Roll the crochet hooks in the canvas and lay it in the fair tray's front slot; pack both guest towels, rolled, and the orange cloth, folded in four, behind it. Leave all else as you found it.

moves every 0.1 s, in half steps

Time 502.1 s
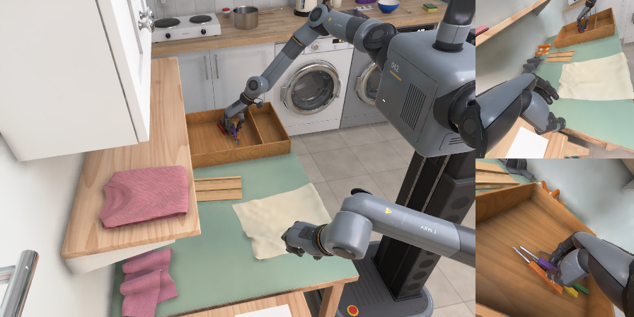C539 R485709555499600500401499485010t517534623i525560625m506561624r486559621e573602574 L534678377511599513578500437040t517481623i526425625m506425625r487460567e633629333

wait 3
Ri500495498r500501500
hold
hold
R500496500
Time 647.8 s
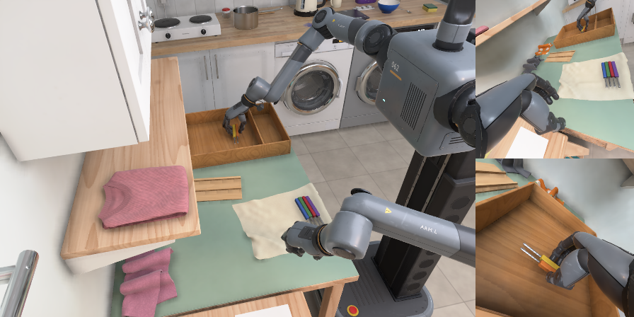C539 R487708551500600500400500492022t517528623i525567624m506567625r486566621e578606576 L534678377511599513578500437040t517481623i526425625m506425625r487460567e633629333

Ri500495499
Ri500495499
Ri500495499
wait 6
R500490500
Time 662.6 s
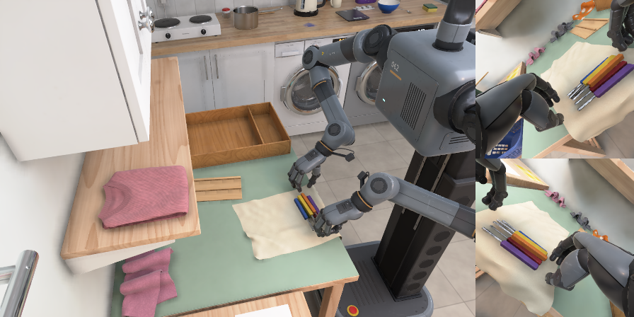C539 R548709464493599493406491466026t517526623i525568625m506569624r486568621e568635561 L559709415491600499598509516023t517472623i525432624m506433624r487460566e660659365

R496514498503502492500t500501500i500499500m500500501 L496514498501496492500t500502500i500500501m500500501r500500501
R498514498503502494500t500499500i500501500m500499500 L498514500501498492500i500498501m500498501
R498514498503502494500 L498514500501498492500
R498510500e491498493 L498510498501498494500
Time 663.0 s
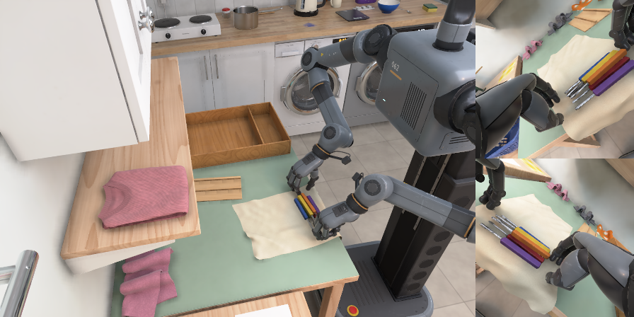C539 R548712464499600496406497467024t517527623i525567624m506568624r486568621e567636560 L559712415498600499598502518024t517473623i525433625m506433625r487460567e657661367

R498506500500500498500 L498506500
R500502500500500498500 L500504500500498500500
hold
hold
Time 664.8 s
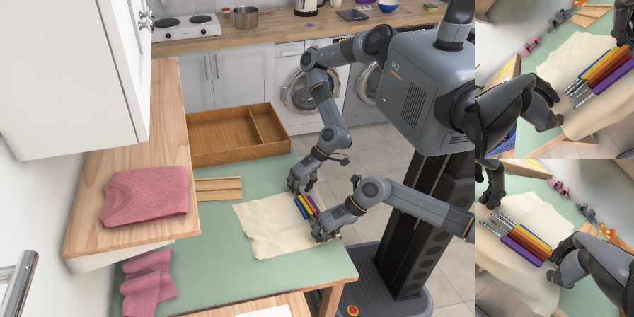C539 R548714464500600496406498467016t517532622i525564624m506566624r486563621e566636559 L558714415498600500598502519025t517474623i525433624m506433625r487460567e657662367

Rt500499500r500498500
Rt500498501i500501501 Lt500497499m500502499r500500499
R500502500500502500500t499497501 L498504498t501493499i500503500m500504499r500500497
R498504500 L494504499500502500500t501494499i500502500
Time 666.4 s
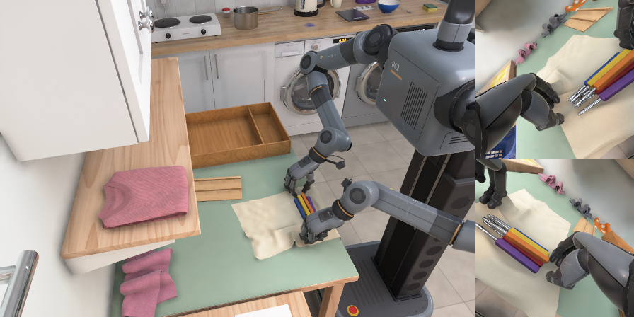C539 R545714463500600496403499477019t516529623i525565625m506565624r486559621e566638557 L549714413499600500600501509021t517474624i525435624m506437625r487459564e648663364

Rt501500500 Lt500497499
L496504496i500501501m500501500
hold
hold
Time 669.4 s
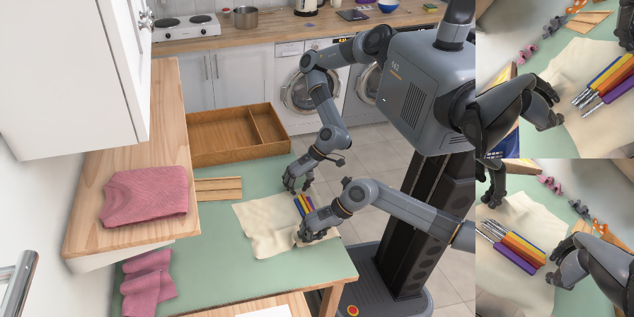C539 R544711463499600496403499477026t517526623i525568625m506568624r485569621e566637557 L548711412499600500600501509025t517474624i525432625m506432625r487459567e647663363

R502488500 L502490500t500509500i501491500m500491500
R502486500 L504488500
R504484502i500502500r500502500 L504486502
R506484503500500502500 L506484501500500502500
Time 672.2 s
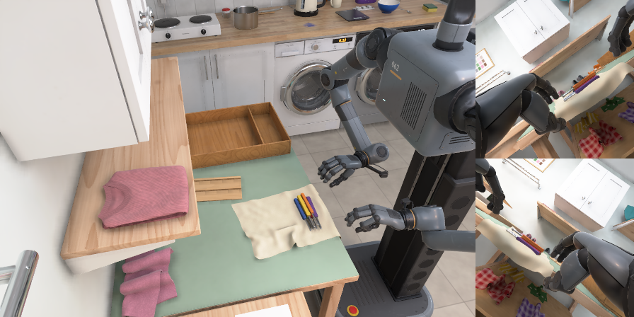C539 R573714474429564471441423475043t517517623i526577625m506577624r485577621e588652559 L583714423423564499564577501043t517483624i526423625m506423625r487459567e672649362

hold
hold
hold
R500502500498500502500t500499500i500501500m500501500r500501500 Lt500501500i500499500m500499500
R498502498t500498500i500502500m500502500r500502500 L498502500498500502500t500502500i500498500m500498500
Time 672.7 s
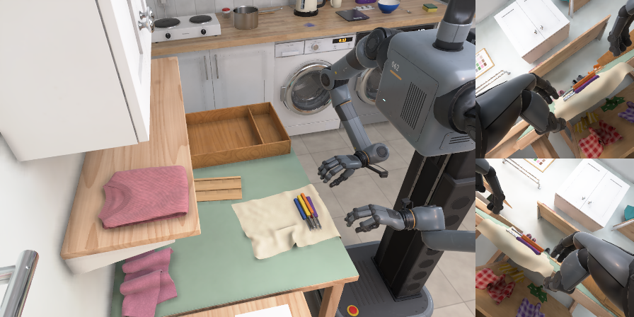C539 R573714474429564471441423475043t517517623i526577625m506577624r485577621e588653559 L583714423424564499564576501044t517483624i526423625m506423625r487459567e672649362

R495502494498502504500e495508488 L496504500498498504500
R495504492499504506500t500497500i500503500m500503500r500503500 L494504499501498506500t500503500i500498500m500498500
R495506490499504506500i500502500r500502500 L492506499501500508500i500498500m500498500
R493506489497504506500t500497500i500502500m500502500r500502500 L490508501499500508500t500502500m500498500
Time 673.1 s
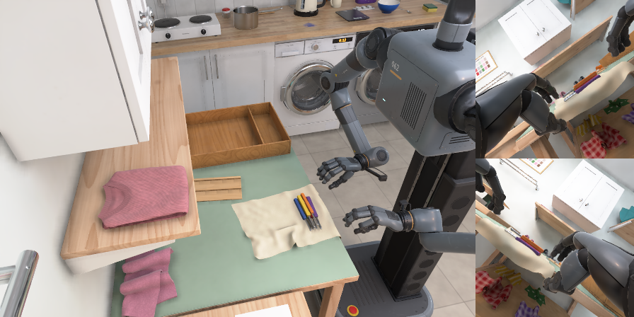C539 R572715473426561471443421478049t517514623i527580625m506580624r484580621e588655556 L581715423421561499561579501049t517486624i527421625m506420625r487459567e670651364

R491506489497504508500t500497500i500503500m500503500r500503500 L488508501499498510500t500503500i500497500m500497500
R491506487497506510500 L488510501499498510500i500498500m500498500
R490508485497506510500t500496500i500503500m500503500r500503500 L488510501499498510500t500504500i500496500m500496500
R490508485495506511500t500498500 L488510499499498512500t500502500i500498500m500498500
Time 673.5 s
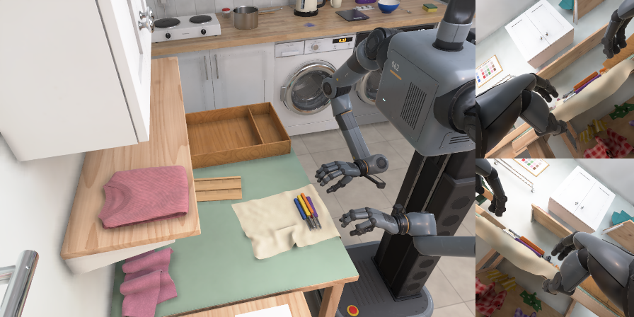C539 R570716470421554473449416482055t516511623i527583625m506583624r484583621e589659552 L579717423416554497554584501055t517489624i527418625m506417625r487459567e668655366

R490508485495506511500t500496500i500504500m500504500r500504500 L488510499499498512500t500505500i500496500m500496500
R491508487497506510500t500498500i500502500m500502500r500502500e518520480 L488510499501498510500t500503500i500498500m500498500
R493508489497504510500t500496500i500504500m500504500r500504500e521516486 L488508501501498510500t500504500i500496500m500496500
R493506489497504508500t500498500i500502500m500502500r500502500e519514486 L490508501499500508500
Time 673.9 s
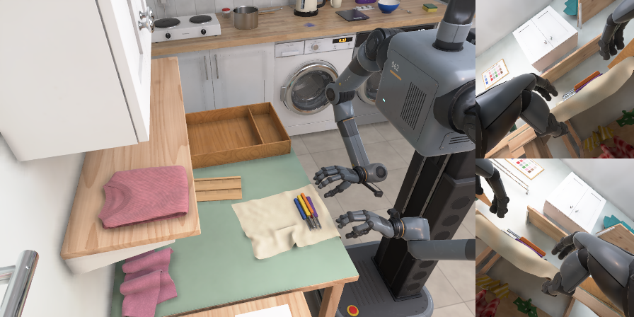C539 R568718467415547475455412486062t516507623i527586625m506586624r484586621e592663547 L576719423412547496547588502063t517493624i527414625m506414625r487459567e664659369

R493504491499504506500t500497500i500503500m500503500r500503500e517512488 L492506501499500506500t500503500i500497500m500497500
R495504492498504504500e515510490 L494506501501498506500t500503500i500497500m500497500
R495504494498502504500t501497500i500502500m500502500r500502500e511506491 L494504501501498506500i500498500m500498500
R498502496e505504493
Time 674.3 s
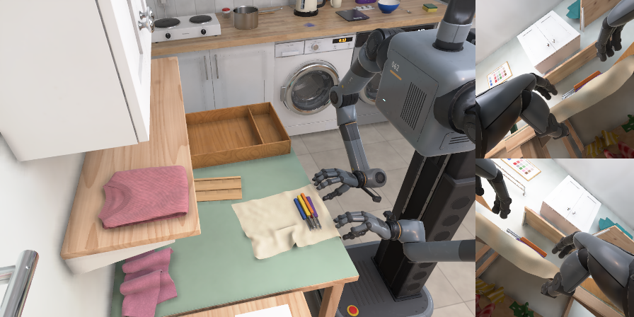C539 R566718465413543476459410489068t516505623i527589625m506589624r484589621e596666545 L574720423410542495542591502069t517496624i527410625m506410625r487459567e662662371

R500502498500500502500t500499500 L498502500
hold
hold
hold
R498500500 L498500500
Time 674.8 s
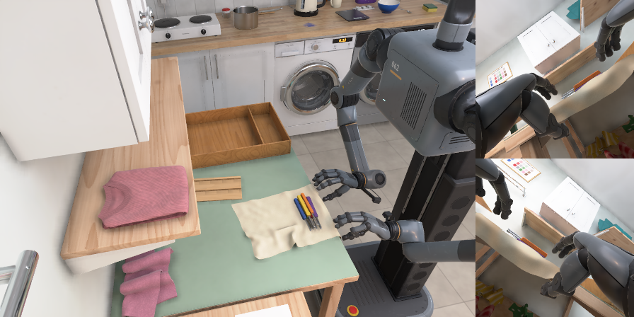C539 R566719465412542476460409489069t517503623i527590625m506590624r484590621e596666544 L574720423410542495542591502070t517496624i527410625m506410625r487459567e662662371

R496500500 L496500498
R492500499 L494500497
R490500497 L492500497
R490500497 L490500499
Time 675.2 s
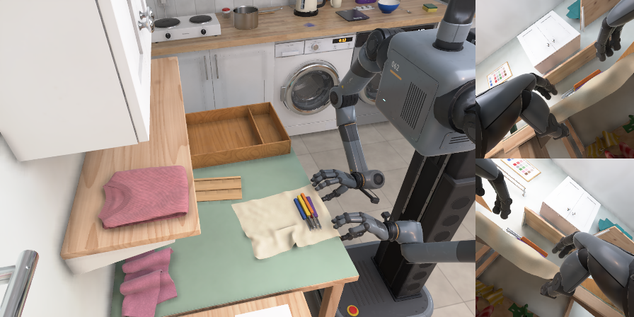C539 R564719465412542476460409489069t517503623i527590625m506590624r484590621e595666544 L572720423410542495542591502070t517496624i527410625m506410625r487459567e661662371

R490500499 L488500499
R488500499 L488500497
R488498497 L490500497
R490498497 L490500499
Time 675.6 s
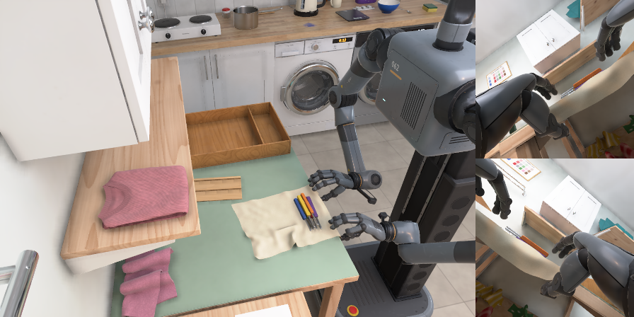C539 R562718464412542476460409489069t517503623i527590625m506590624r484590621e594666544 L570720422410542495542591502070t517496624i527410625m506410625r487459567e660663371

R490500499 L490500499
R490500499500502498500 L490500497
R490500497 L490500497
R490500497500500500500 L490500499
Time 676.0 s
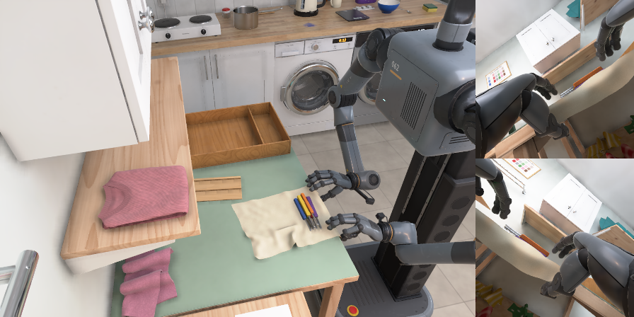C539 R559718464412543477459410489069t517503623i527590625m506590624r484590621e594666544 L567720422410542495542591502070t517496624i527410625m506410625r487459567e659663371

R488500497 L488500499500502500500
R488500497 L488500497
R490500497 L490500497
R490500499 L490500497
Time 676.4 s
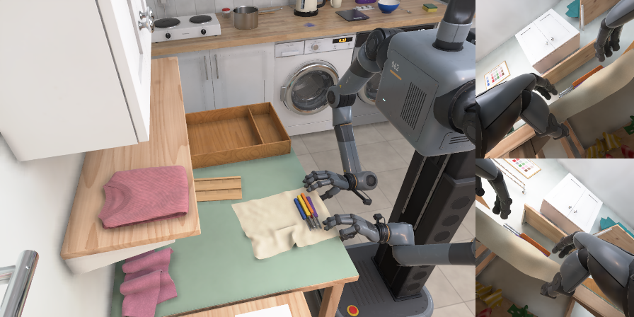C539 R557719463412542477459409489069t517503623i527590625m506590624r484590621e592665543 L565720421409542496542591502070t517496624i527410625m506410625r487459567e657663370

R490500499 L490500499
R492500499 L492500499
R496500498 L494500499
hold
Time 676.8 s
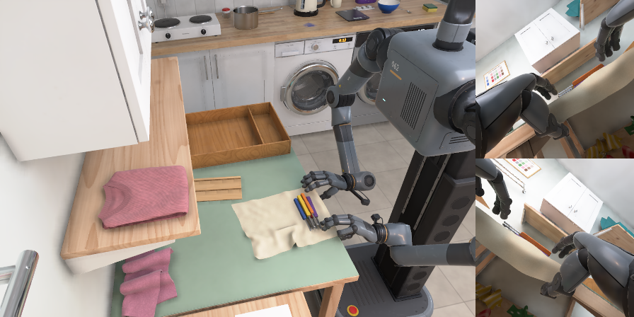C539 R555719463412542477459409489069t517503623i527590625m506590624r484590621e592665543 L563720421409542496542591502070t517496624i527410625m506410625r487459567e656664370

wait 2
R500498500 L500498500
R500496500 L500496500
R500496500 L500494500e508498503
R500494500 L502492500
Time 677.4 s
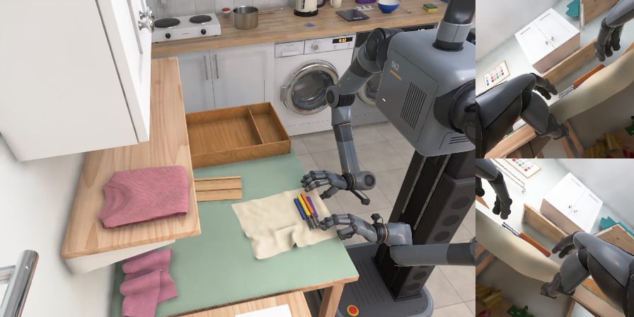C539 R555718463412542477459409489069t517503623i527590625m506590624r484590621e592665544 L563719421409542496542591502070t517496624i527410625m506410625r487459567e657664370

R500490500 L502490500
R500490500 L500490500
R500492500 L500490502
R502492500
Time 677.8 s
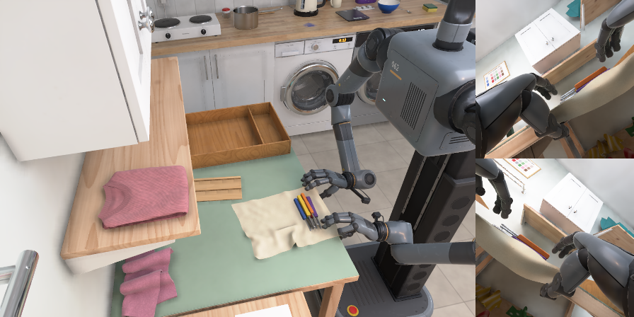C539 R555716463412542477459409489072t517501623i527590625m506590624r484590621e591664545 L563717421410542496542591502071t517498624i527410625m506410625r487459567e658663370

R504492500 L504494502
R508494501t500505501 L508496501
R500500500t501507501 L500502500t501497500
Rt501508501 L496502498t501496500
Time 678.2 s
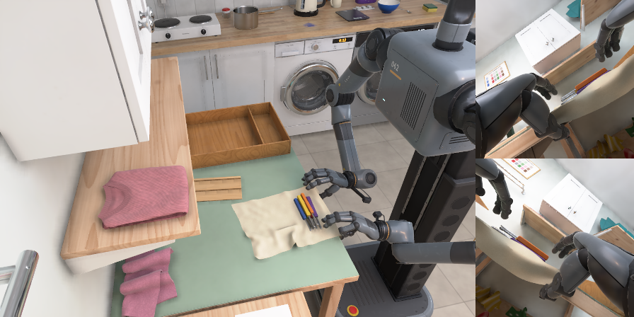C539 R556716463412542477459409489074t516499623i527590625m506590624r484590621e591664545 L564717421409542496542591502072t517499623i527410625m506410625r487459567e658663370

Rt501509501
Rt501509501 Lt500497500
Rt501510501 Lt500496500
hold
Rt501510501
Rt501511501 L500500500
R500500500 L502500500t499496501
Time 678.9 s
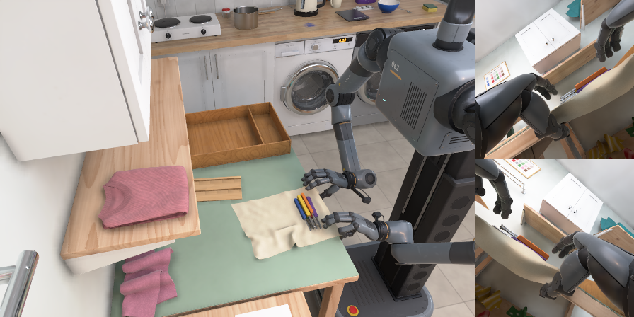C539 R556716463412543477459409489072t517501623i527590625m506590624r484590621e592664545 L564717421409542496542591502071t517497623i527410625m506410625r487459567e658663370

R502502500t501512500 L504502502
R504502500 L506502501
R506500499 L506502501
R508498501 L508500501
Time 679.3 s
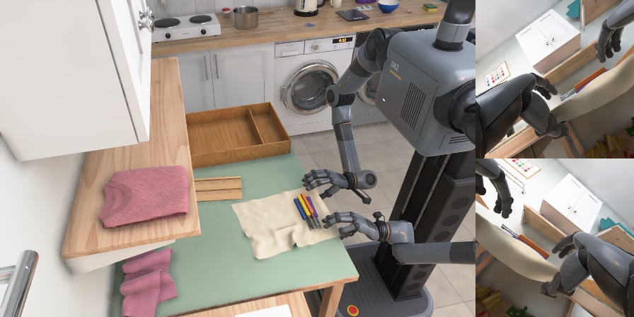C539 R557717463412542477459409489068t517505623i527590625m506590624r484590621e592665544 L565718422409542496542591502069t516495624i527410625m506410625r487459567e658663370

R512494501 L512496503
R514490503 L512492503
R512488503 L510490501
R508486501t500508501 L508488501t501498500
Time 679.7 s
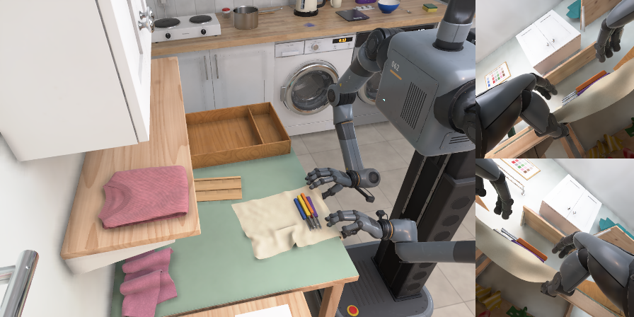C539 R559715464412542477459409489065t517508623i527590625m506590624r484590621e593665545 L567716422409542496542591502069t516496624i527410625m506410625r487459567e660662369

R502486502t500505501 L504486500t501498500
R500486502 L500486500t501499500
R498488500t499499500 L500488500t500502500
R498490500t499498500 L502490500
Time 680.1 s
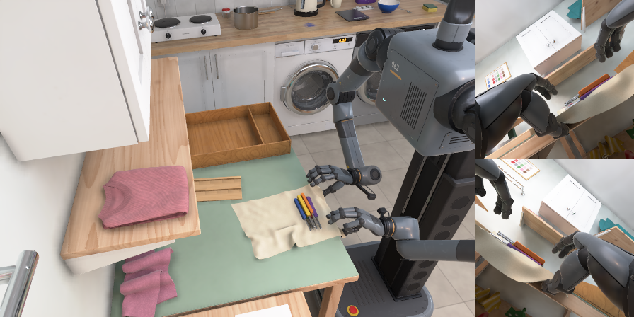C539 R560712464413543477459410489064t517509624i527590625m506590624r484590621e593663547 L568713422410542496542591502069t517495624i527410625m506410625r487459567e661660368

R500492500t499498500 L502492500
R500492500t500498499 L500492500
Rt500497499
R500498500 L500496500
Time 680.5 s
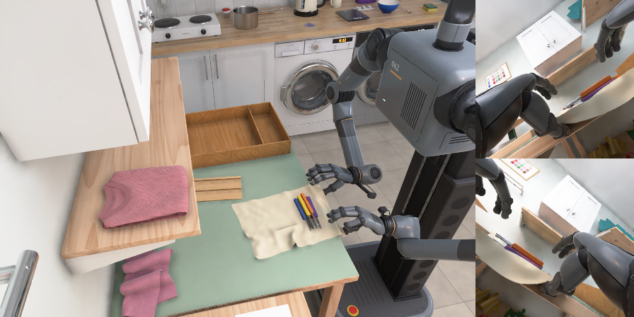C539 R560711464412542477459409489067t516506623i527590625m506590624r484590621e592663548 L568712422410542496542591502070t517496624i527410625m506410625r487459567e662660368

R500498500t500497500
hold
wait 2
R500502500500500498500t500502500i500499500m500499500r500496500 L500500500500498500500t500498500i500503500m500503500
R502502500t501507500i500496500m500498500r501494500 L500502500500498498500t500497500i500501500m500502500
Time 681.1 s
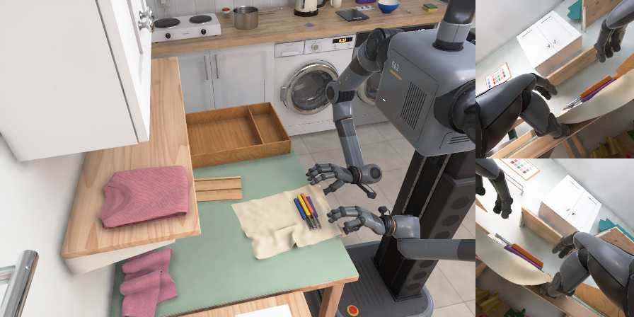C539 R560711464413543477459410489069t516504624i527589625m506590624r484589621e592663548 L568712422410542495542591502069t517496624i527411625m506410625r487459567e662660368

R502502502500500498500t500502500i500498500r500498500 Lt500500499m500502500
R502502502502500498500t500505500i500495500m500495500r500496500 L502500500500500498500t500497500i500504500m500505500
R502502500502500498500i500495500m500495500 L502502500502500496500t500496500i500504500
R502502500500500498500t500505500i500495500m500495500r500495500 Lt500495500m500505500
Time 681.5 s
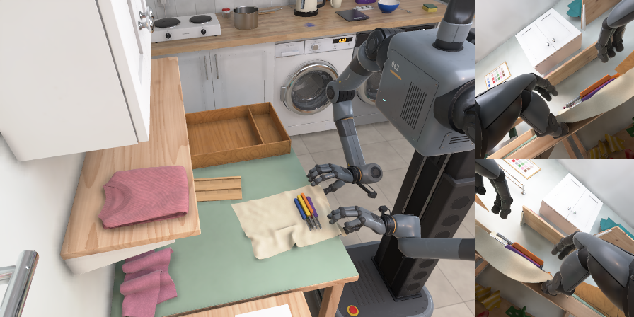C539 R560711464413544477457410489059t517509624i527584625m506585624r484584621e593663548 L568712422411544495544590503061t517493624i527415625m506416625r487459567e662659368

R502502500500500496500t500504500i500496500m500495500 L502500500500500498500t500496500i500504500m500504500
Rt500504500m500499500r500495500 L502500500500500498500t500496500i500504500m500505500
R502502500502500498500t500501500i500498500m500499500r500498500 L502502500500500498500t500496500i500504500m500505500
R502502500502500498500t500504500i500495500m500495500r500495500 L502502502500500498500t500496500i500505500m500505500
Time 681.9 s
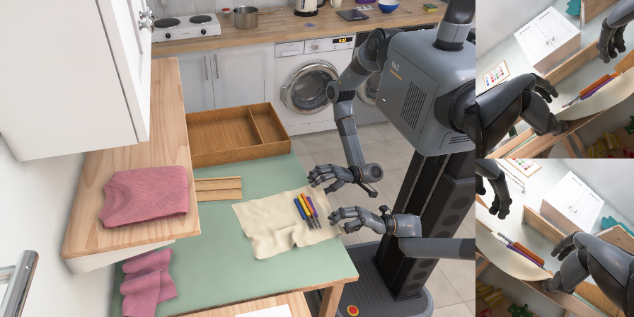C539 R560712464414546477455411488051t517513624i527580625m506582624r485579621e593663548 L568712422411546495546589502051t517488624i527419625m506421625r487459567e663659367

R502502502t500504500m500495500 L502502502500500496500t500496500i500505500m500504500
R500502502500500498500t500504500i500495500m500496500r500495500 Lt500496500i500505500m500505500
R502502500500500496500t500504500i500496500m500496500 L502500500500500498500t500496500i499505500
R502502500t500504500i500495500m500496500r500495500 L502502500500500498500t500496500i499506500m500504500
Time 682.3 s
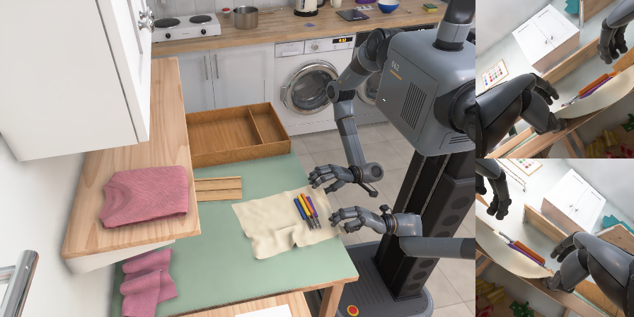C539 R561712464415548477453412488041t517518624i526574625m506576624r485574621e593662549 L569713422412548495548588502040t517483624i526425625m506427625r487459567e663659367

R502502500502500498500t500504500i500496500m500496500 L502502500502500496500t500496500m500503500
R502502502502500498500t500504500i500495500m500496500r500495500 L502502500t500496500i499506500m500505500
R502502502t500504500m500496500 L502500500500500498500t500496500
R502502500500500498500t500504500i500495500m500496500r500496500 L502500500500500498500t500495500i500505500m500505500
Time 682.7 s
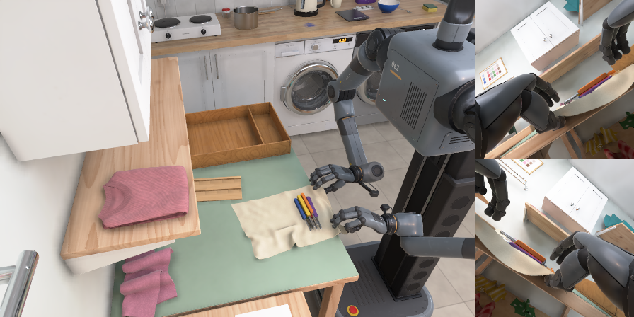C539 R561713464416549478452413488031t517522624i525569625m506571624r486568621e593662549 L569713422413550495549587503030t517478624i525432625m506432625r487459567e664658367

R502502500502500496500t500504500m500496500r500497500 L502502500500500498500t500495500m500503500
R502502500t500505500i500495500m500496500r500495500 L502502500500500498500t500495500i500504500m500504500
R502504502500500498500t500505500m500496500 L502502500500500496500t499495500
R502504502500500498500t500504500i500495500m500496500r500495500 L502504500t499495500i500505500m500505500
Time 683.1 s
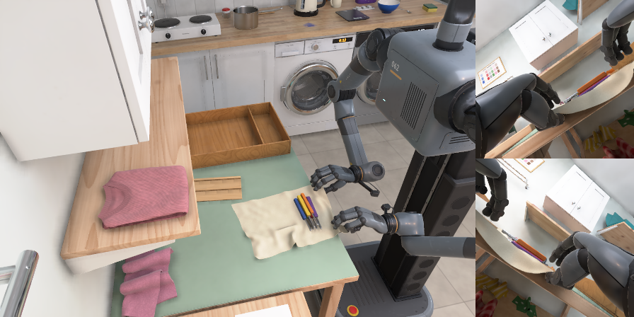C539 R562714464417551478450414487020t517528624i525563625m506566624r486563621e594662549 L570714422414551495551586503020t517472624i525436625m506436625r487459567e664658367

R502504500502500498500t500505500m500496500 L502504500500500498500t500495500
R504506500502500498500t500505500i500495500m500496500r500496500 L502504502500500498500t500497499i500503499m500502499
R504506502500500498500t500505500m500496500r500497500 L504504502t501491497i500506498m500504498r500500498
R502504502500500496500t500505500i500495500m500496500r500495500 L504504500502500498500t500496500i500505500m500505500r500501500
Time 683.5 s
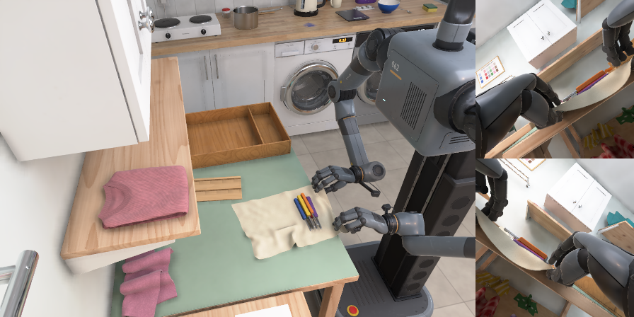C539 R562715465418553478449415487009t517533624i524558625m506561624r486559621e594662549 L570715422415553495553585502009t517466623i525442624m506441624r487459566e665658367

R502504500t500505500i499495500m500496500r500495500 L502504500502500496500m500503501
R502504500502500498500t500505500i499494500m500496500r500495500 L502504500t500500501i500503500m500503501r500500501
Rt500505500i499494500m500496501r500495500 Lt500497500i499505500m500505500
Rt500505500i499494499m500496500r500495500 Lt500496500i500505500m500505500
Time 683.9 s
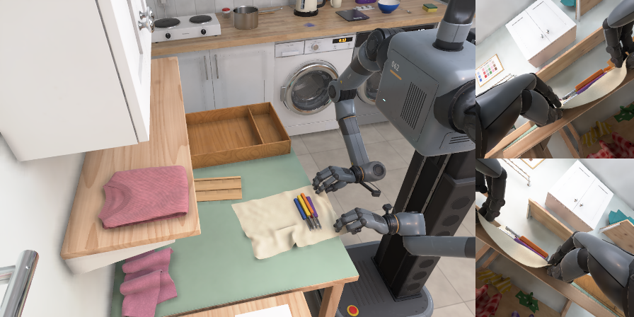C539 R563716465419554479447416486000t517538624i524553626m506556625r487553621e594662550 L571716422416554495554584503001t517464623i524446625m506446625r487460567e665657367

Rt500506500m500495500r500495500 Lt500496500i500505499m500505500
Ri500497499m500494499 Lt500494500i500506499m500506500
Rt501503499m500494500 Lt500496499i500503499m500502499
Rt501510497i499494498m500498499 Lt501487496i499507498m500506497r500500499
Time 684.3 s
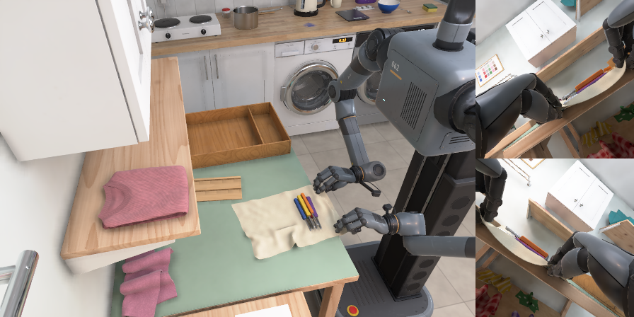C539 R563716465419554479447416486000t516538625i524552625m506552626r487548621e594662550 L571715422416554495554584503000t517464625i524448625m506449626r487460567e665657367

Rt502519494i499490496m500496497 Lt502479493i499512496m500510495r500500497
Rt503526491i499487495m500494496 Lt503476491i499514495m500512494
Rt504527490i499486494 Lr500500497
R500500500 Lr500500497
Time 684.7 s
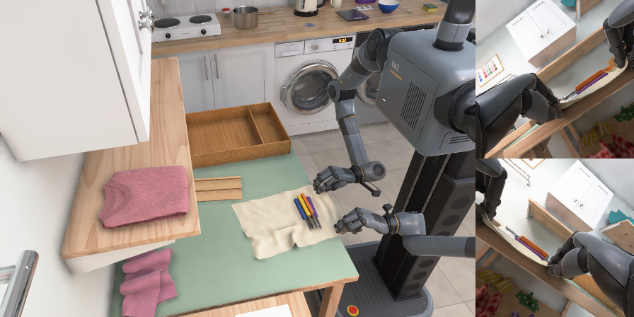C539 R563716465419555479447416486000t515540625i524550625m506552625r487548621e594662550 L571715422416554495554584503000t516464625i524449625m506450625r487460564e665657367

Lt503475490r500500497
Lr500500497
Lr500500497
hold
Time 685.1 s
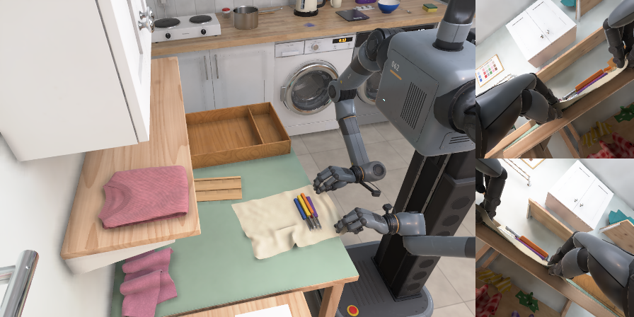C539 R563716465419555479447416486000t515541625i524551625m506552625r487548621e594662550 L571715422416554495554584503000t516464625i524449625m506450625r487460560e665657367

Lr500499498
Lr500499498
R500498500500500498500 L500500500500500498500
R498494500500500496500 L498496500500500496500r500499499
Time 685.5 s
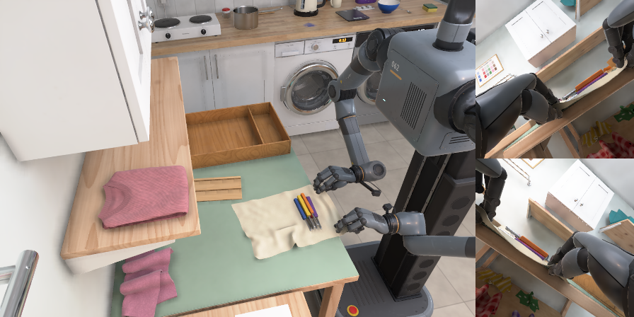C539 R563715465420555479446417486000t515541625i524551625m506552625r487548621e594662550 L571715422416555495555584503000t516464625i524449625m506450625r487459557e665657367

R498492498501500494500 L498492498501500494500
R498488498501502494500 L498490496501500492500r500499499
R496486498501502492500 L495488494501498490500
R494484499501502488500 L493486495501498488500i499513495
